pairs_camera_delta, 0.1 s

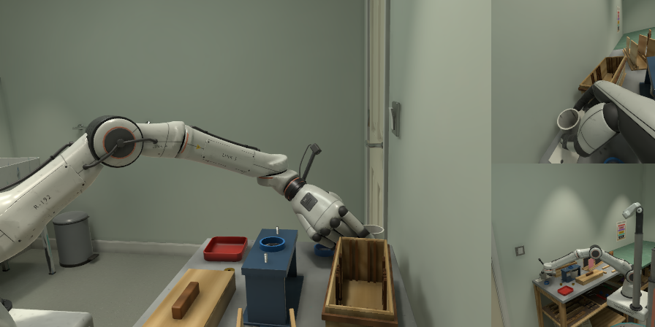R 292 174 910, 80 58 14, 3 19 -98, 32, tips 22 30 177, 22 103 178, 9 64 89, -14 61 80, -31 59 72. Camera 1245, -6 -98 -19

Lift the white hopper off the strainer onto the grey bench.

position x=+0 y=+2 z=+0 rotation rx=+0.0 ry=-0.1 rz=+0.1 grip=-2 thumb thumb_x=+0 thumb_y=-1 thumb_z=+0 index index_x=+0 index_y=+1 index_z=+0 middle middle_x=+0 middle_y=-1 middle_z=+1 ring ring_x=+0 ring_y=+0 ring_z=+0 little little_x=+1 little_y=+0 little_z=+0
